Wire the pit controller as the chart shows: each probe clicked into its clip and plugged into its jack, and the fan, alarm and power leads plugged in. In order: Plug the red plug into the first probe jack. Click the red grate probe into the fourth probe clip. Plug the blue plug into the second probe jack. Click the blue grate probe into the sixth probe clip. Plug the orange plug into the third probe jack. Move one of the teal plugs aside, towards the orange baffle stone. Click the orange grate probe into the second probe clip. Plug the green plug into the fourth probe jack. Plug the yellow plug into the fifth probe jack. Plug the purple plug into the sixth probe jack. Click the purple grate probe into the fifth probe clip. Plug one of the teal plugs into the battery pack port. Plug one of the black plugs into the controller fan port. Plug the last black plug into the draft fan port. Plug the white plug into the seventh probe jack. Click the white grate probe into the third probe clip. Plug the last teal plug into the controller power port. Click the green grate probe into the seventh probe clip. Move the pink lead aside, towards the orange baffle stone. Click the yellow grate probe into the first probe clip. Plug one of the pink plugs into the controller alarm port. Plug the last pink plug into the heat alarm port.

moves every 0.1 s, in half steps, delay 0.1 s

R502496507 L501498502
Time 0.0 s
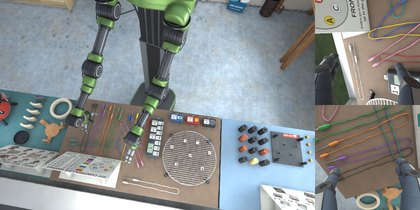C566 R380851369500600500457500410126t500425646i512574647m488574647e401765430 L461850313479588457538548579126t500575645i512426647m488426647e503788402

hold
hold
hold
hold
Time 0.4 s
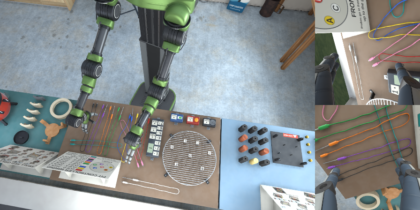C566 R380851369500600500457500410126t500425646i512574647m488574647e401764429 L461851313479588457538548579126t500575645i512426647m488426647e503788402

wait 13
Rt500501500i500499500m500499500 L500498506500498500500t500499500i500501500m500501500
Rt500509500i500491500m500491500 L504502524495488503500t500491500i500509500m500509500
Rt500512500i500488500m500488500 L511510546492474506500t500488500i500512500m500512500
Rt500511500i500489500m500489500 L520518584489456512500t500489500i500511500m500511500
Rt500510499i500490499m500490499 L528520615487440517500t500489500i500511500m500511500
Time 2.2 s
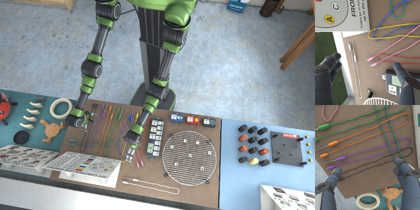C566 R380851369500600500457500410121t500430646i512568647m488568647e401763429 L461851314480587455535549580122t500570646i512431647m488431647e504791405

Rt500511500i500489500m500489500 L534520641488428522500t500489500i500511500m500511500
Rt500511500i500489500m500489500 L537518652492422525500t500489500i500511500m500511500
Rt500512500i500488500m500488500 L541518655497420526500t500489500i500511500m500511500
Rt500511497i500489496m500489496 L540516657505418528500t500489498i500511497m500511497
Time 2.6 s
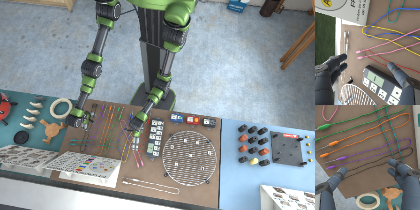C566 R380851369500600500457500410090t500446646i512553647m488553647e401763429 L466854335491582443497557582091t500554646i512447647m488447647e513805428

Rt500511493i500489492m500489492 L543516656511418530500t500489494i500511493m500511493
Rt500512487i500487486m500487486 L543514654515418529500t500488488i500512487m500512487
Rt500512486i500488487m500488487 L543516654522418526500t500488485i500512486m500512486
Rt500511490i500489491m500489491 L543516654528418526500t500489489i500511490m500511490
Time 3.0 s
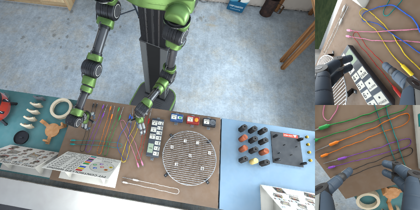C566 R380851369500600500457500410065t500458642i512540642m488540642e401763429 L471857356502583444458551575066t500542642i512460642m488460642e524812450

Rt500511495i500490496m500490496 L542522651535418525500t500489494i500511495m500511495
Rt500510499i500494499m500494499 L538530648541418525500t500490498i500510499m500510499
Rt500505500i500495500m500495500 L530548634549420525500t500494500i500505500m500505500
Rt500505500i500495500m500495500 L524564616554424524500t500495500i500505500m500505500
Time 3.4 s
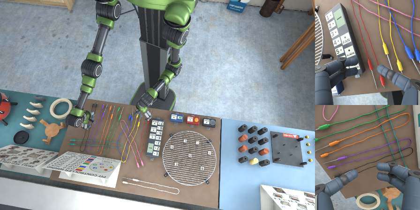C566 R380851369500600500457500410034t500474630i512525631m488525631e401763429 L479861384512593465418530549035t500527630i512475631m488475631e535812466

Rt500504500i500495500m500495500 L514568582547440518500t500498499i500501499m500501499
Rt500505498i500497499m500497499 L508560550536458513500t500493496i500506498m500506498
Rt500502500i500498500m500498500 L502540523t500498499i500501500m500501500
Rt500505498i500497499m500497499 L501520511509490504500t500494498i500505499m500505499
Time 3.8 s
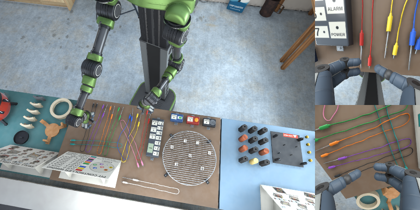C566 R380851369500600500457500410024t500479629i512520630m488520630e401763429 L481871400509599494403510521026t500522628i512479630m488479630e539811473

Rt500500501i500499501m500499501 Lt500500501i500500501m500500501
Lt500496499i500504499m500504499
Lt500502502i500499501m500499501
hold
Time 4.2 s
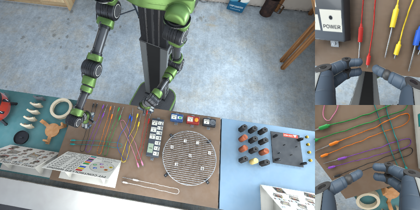C566 R380851369500600500457500410021t500481629i512519631m488519631e401763429 L481874401507600499402507517019t500518628i512482630m488482630e539811474

Rt500499500 Lt500503502
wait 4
L501506502
L501514502
L501526502
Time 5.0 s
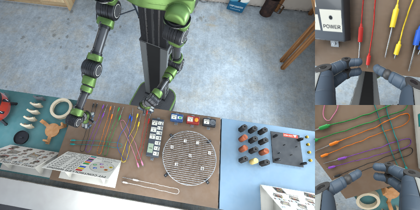C566 R380851369500600500457500410022t500480630i512519631m488519631e401763429 L481874401507600498402507518022t500520629i512481630m488481630e539811474

L500534502500502500500
L500542502
L500542502
L501538502
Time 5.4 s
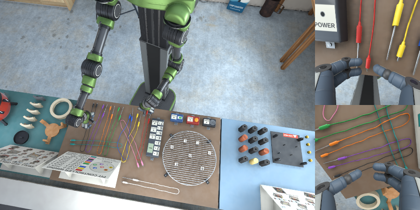C566 R380851369500600500457500410022t500480630i512519631m488519631e401763429 L481879401507600499402507518022t500520629i512481630m488481630e538811473

L501532502
L501526502
L501522502
hold
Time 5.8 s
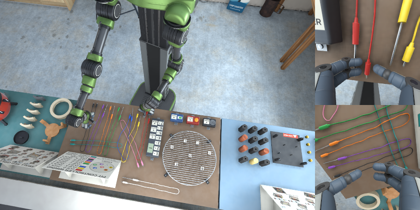C566 R380851369500600500457500410022t500480630i512519631m488519631e401763429 L482884401507600499402507518022t500520629i512481630m488481630e538811472

L502510500
hold
Lt500502502
L504508501t500503503
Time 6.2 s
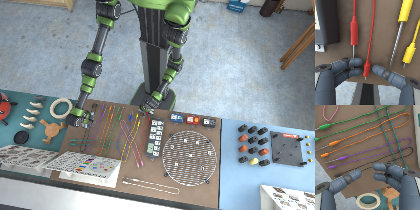C566 R380851370500600500457500410022t500480630i512519631m488519631e401763429 L481885401507600498402507518020t500519628i512481630m488481630e538811472

Li500499501
L504510501t500498502i500504500m500505500
L504512501t500497502
Li500504500m500505500
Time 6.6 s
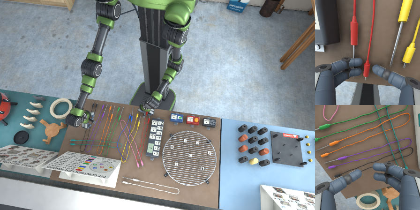C566 R380851370500600500457500410022t500480630i512519631m488519631e401763429 L481885401506600498402507518020t500518628i512482630m488482631e538811472

L506512501t500497502i500504501m500505500
Lt500497502i500504501m500505500
Lm500505500
Lt500502502i500503501m500500499
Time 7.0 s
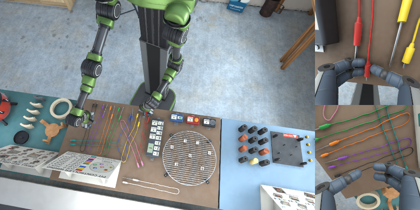C566 R380851370500600500457500410022t500480630i512519631m488519631e401763429 L481886401507600498402507518009t500513628i512488629m488488631e538811472

Li500503502m500499500
Lt500500501i500500501m500502499
Lt500494498i500502499m500507497
Lt500489494i500505497m500510495
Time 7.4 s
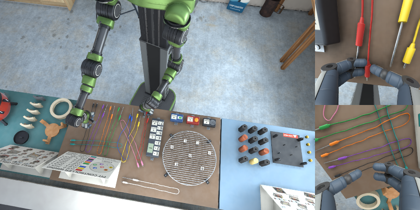C566 R380851370500600500457500410022t500480630i512519631m488519631e401763429 L481886401507600498402507518007t500514628i512491630m488488631e538811472

Lt500488493i500507496m500510494
Lt500490494m500510495
L503510503
hold
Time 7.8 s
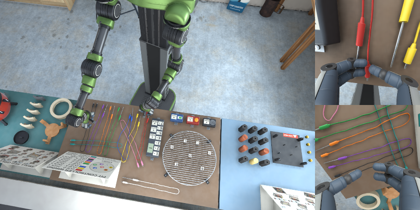C566 R380851370500600500457500410022t500480630i512519631m488519631e401763429 L481886401507600498402508518004t500511627i512491628m488490630e538811472

L503506503
L503484503
L503460503500506500500
L503440505489530495500
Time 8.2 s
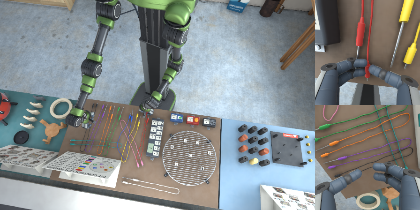C566 R380851370500600500457500410022t500480630i512519631m488519631e401763429 L481886401508600498402508518003t500511626i512491628m488490630e538811472

L506434508476558488500
L509444506466586481500
L512458503463604476500
L516470496463614474500
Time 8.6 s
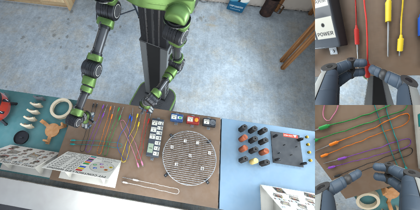C566 R380851369500600500457500410022t500480630i512519631m488519631e401763429 L482876402511598486410516541003t500511626i512491629m488490630e540811474

L517476490464618472500
L520478487469618469500
L522480485474620466500
L527482484478620463500
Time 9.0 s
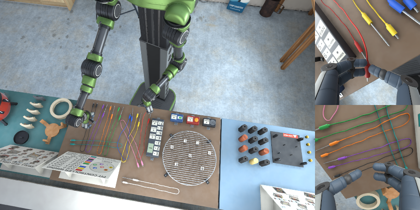C566 R380851369500600500457500410022t500480630i512519631m488519631e401763429 L485872400508592462448537577003t500511626i512491629m488490630e543810475

L530484487483620461500
L536486489490620458500
L541486492497620456500
L549488496506618454500
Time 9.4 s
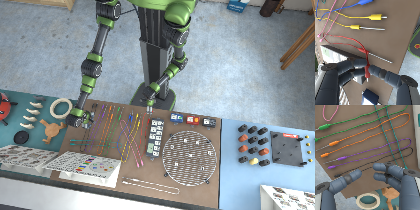C566 R380851369500600500457500410022t500480630i512519631m488519631e401763429 L489869396494586449523551583003t500511626i512491629m488490630e545810476

L553486501512616452500
L559482505519612449500
L560478509521604450500
L553478510521584458500
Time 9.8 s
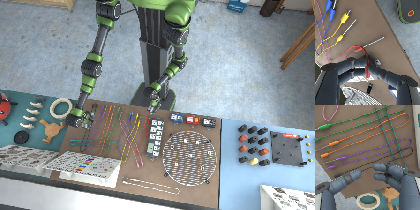C566 R380851369500600500457500410022t500480630i512519631m488519631e401763429 L497867396486591461580534550003t500510626i512491629m488490630e545809477

L541480509517560467500
L525486506511536480500
hold
L503498503501506496500
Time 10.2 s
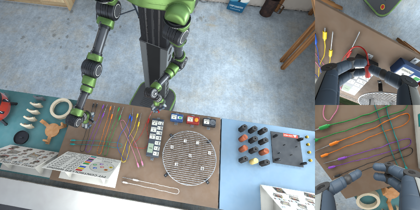C566 R380851369500600500457500410022t500480630i512519631m488519631e401763429 L504864398491596475597514518003t500510626i512491629m488490630e544809478

hold
hold
hold
B501499495
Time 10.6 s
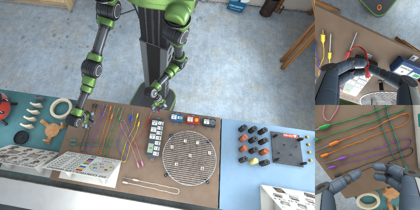C566 R380851369500600500457500410022t500480630i512519631m488519631e401763429 L505864398492597476598511514003t500510626i512491629m488490630e544809478

B506497482
B511494464
B516491450
B518489442
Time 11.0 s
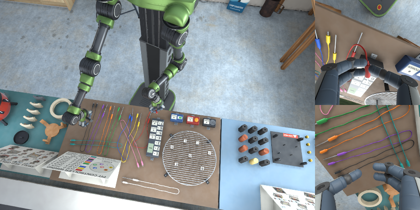C566 R372850374499600500452500412022t500480630i512519631m488519631e395763432 L498864396491597476599512509003t500510626i512491629m488490630e541809473

B518489443
B515491451
B510494465
B505497483
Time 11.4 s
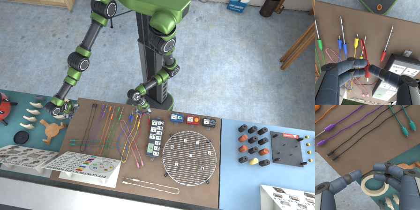C566 R344852390501600500439500421022t500480630i512519631m488519631e378763444 L471864391488597478599511492003t500510626i512491629m488490630e528809460

hold
hold
hold
hold
